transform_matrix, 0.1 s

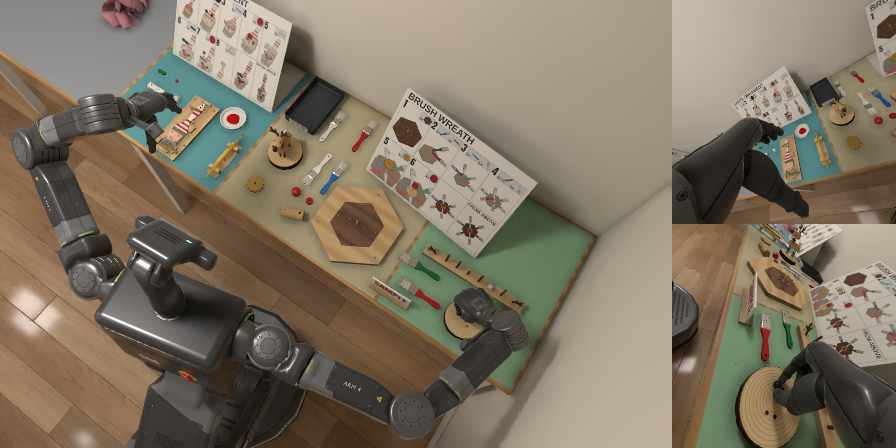R 351 -622 37, 0 0 -100, 65 76 0, 1, tips 15 35 124, 16 58 125, 7 44 68, -10 41 61, -22 41 55. L 417 200 372, 0 0 -100, -100 0 0, 96, tips 15 12 123, 21 -106 124, 4 -106 125, -13 -107 122, -28 -104 102. Base. Camera -53 -425 1419, 35 14 -93, 37 -93 0
right matrix: -0.756 0.654 0.002 0.351 0.654 0.756 0.003 -0.622 0.000 0.004 -1.000 0.037; gripper: 0.001; thumb: 0.015 0.035 0.124; index: 0.016 0.058 0.125; middle: 0.007 0.044 0.068; ring: -0.010 0.041 0.061; little: -0.022 0.041 0.055
left matrix: -0.001 -1.000 0.002 0.417 -1.000 0.001 0.002 0.200 -0.002 -0.002 -1.000 0.372; gripper: 0.096; thumb: 0.015 0.012 0.123; index: 0.021 -0.106 0.124; middle: 0.004 -0.106 0.125; ring: -0.013 -0.107 0.122; little: -0.028 -0.104 0.102
base: 0.000 0.000 0.000

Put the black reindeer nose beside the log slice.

right matrix: -0.756 0.654 0.001 0.351 0.654 0.756 0.003 -0.622 0.001 0.003 -1.000 0.035; gripper: 0.000; thumb: 0.015 0.039 0.123; index: 0.016 0.054 0.124; little: -0.021 0.041 0.055
